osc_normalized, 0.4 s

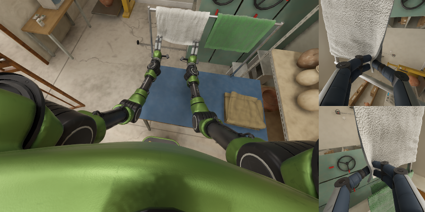R 812 -123 1107, 88 0 47, -47 0 88, 0, tips 0 -9 143, 12 9 145, -12 8 145. L 811 123 1112, 88 0 47, 47 0 -88, 0, tips 0 8 144, 12 -9 145, -12 -9 145. Base. Camera 90 9 1720, 35 6 -94, 16 -99 0

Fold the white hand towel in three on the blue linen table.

[0.000, 0.000, 0.000, 0.000, 0.000, 0.000, 1.00, 0.000, 0.089, -0.053, 0.000, -0.070, -0.034, 0.000, -0.064, -0.038, 0.009, 0.001, 0.001, 0.000, 0.000, 0.000, 1.00, 0.000, -0.077, -0.049, 0.000, 0.075, -0.034, 0.000, 0.068, -0.034, 0.000, 0.000, 0.000]
